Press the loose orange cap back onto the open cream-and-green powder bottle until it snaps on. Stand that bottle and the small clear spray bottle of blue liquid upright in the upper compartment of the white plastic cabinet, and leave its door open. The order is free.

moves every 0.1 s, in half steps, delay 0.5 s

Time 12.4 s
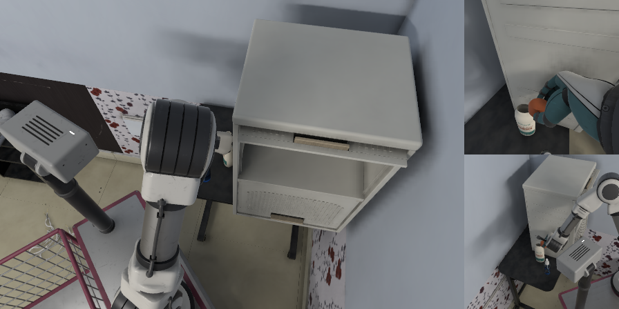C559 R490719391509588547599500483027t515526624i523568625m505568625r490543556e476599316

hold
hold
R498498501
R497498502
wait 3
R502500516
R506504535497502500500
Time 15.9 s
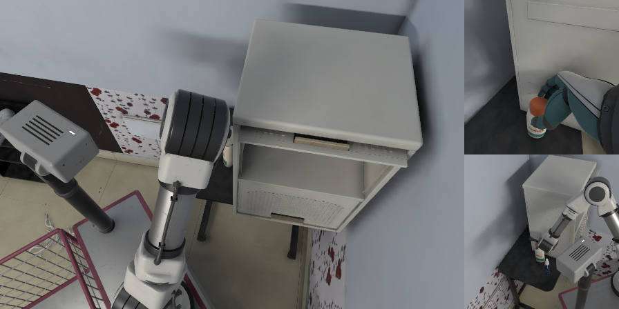C559 R492726402509589544598499482049t515515624i524579625m506577625r490542559e481608327

R501486494
Rm500503501
Rm500502501
hold
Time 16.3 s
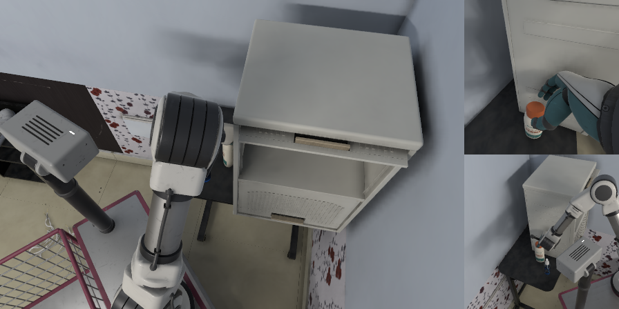C559 R491720399509589544598498482049t515515624i524578625m507580625r490540565e479603321

R496494495500502500500t500495500i500506500m499507500
R481492487500506497500m499508499
R459490478504512495500t500495500m499508499
R438488466507520492500m500500499e472500513
R425488458510528490500m500496500
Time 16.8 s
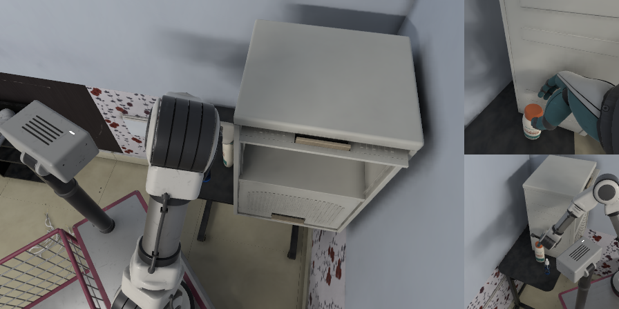C559 R492718398509589544598498482050t515515624i524578625m507582626r490540566e478601319

R437496462512532489500m500495500
R451506467513532488500
R455514469512534486500
R452518471512534486500
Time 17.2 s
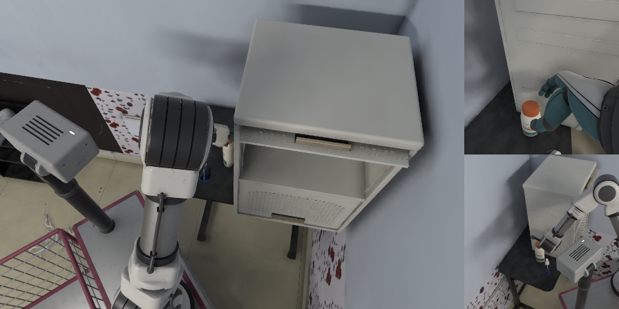C559 R488717396513589545597497478060t515511624i524583625m506589625r490540566e475601319

R453522473512532486500
R457524475512532486500
R459528478513532483500
R463534483514532485500
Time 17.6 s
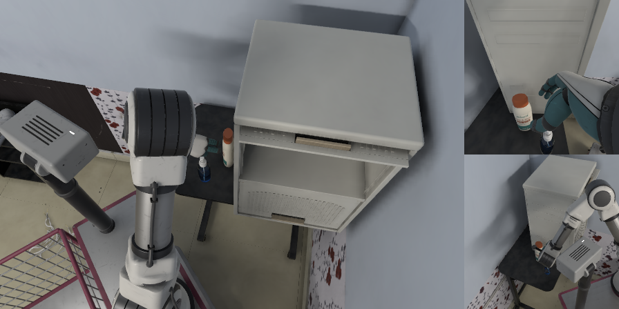C559 R475716387532582548589492454060t515510624i524584625m506585625r490540566e468603325

R464538484514532485500
R464542484515532484500
R466546490515530484500
R472552496515530484500
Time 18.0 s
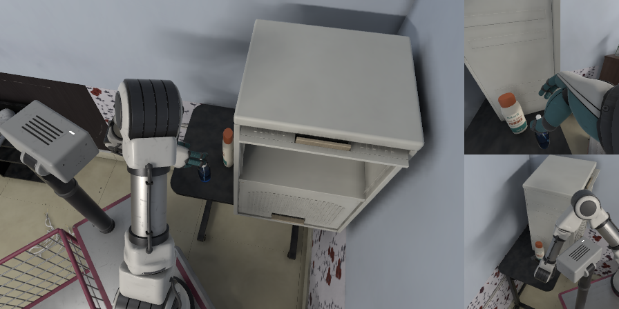C559 R466721382551573545574489434060t515510624i524584625m506584625r490540566e460611337

R480556503515528484500
R485560506517528485500e475580548
R488558507517528485500e481578541
R489552505515524487500e482568533
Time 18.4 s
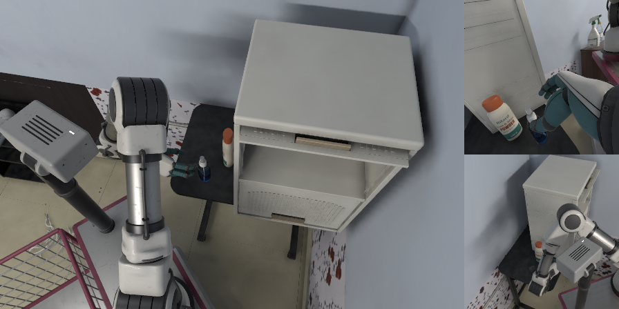C559 R459730378569561538555489417060t515510624i524584625m506584625r490540566e451623350

R492538503512516489500
R494524502508510494500
R497508500505504496500
R499502498
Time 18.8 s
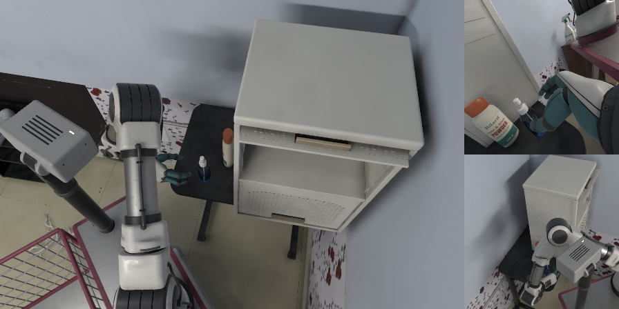C559 R456742379583548528535494407060t515510624i524584625m506584625r490540566e444639361

hold
hold
hold
hold
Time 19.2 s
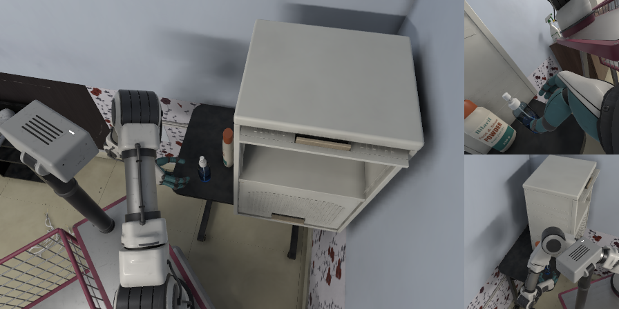C559 R455749380589541522525499403060t515510624i524584625m506584625r490540566e441650367

hold
R500496497
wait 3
R517506503501502502500
R532514506
R541518509
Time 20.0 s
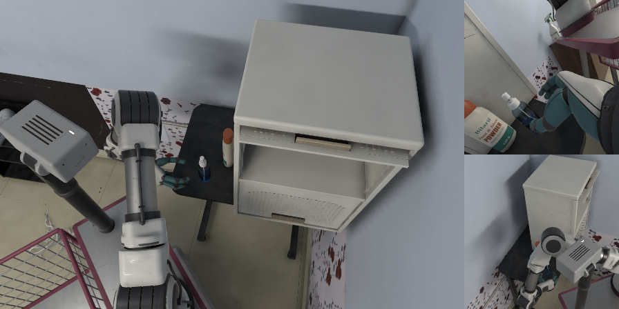C559 R455749380589540522524499403060t515510624i524584625m506584625r490540566e440651367

R540516511
R541516509
R538516507
R532514506
R526510506
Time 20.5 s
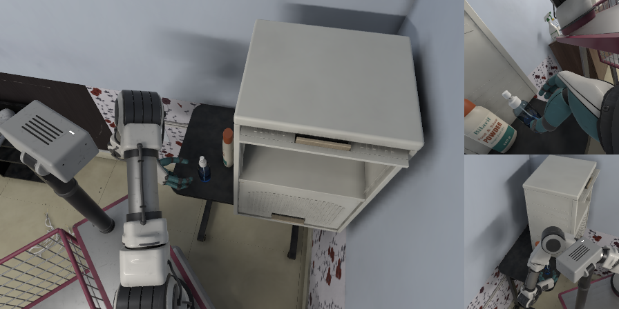C559 R458751381589541521523500403060t515510624i524584625m506584625r490540566e443652367

R514502502
hold
hold
hold
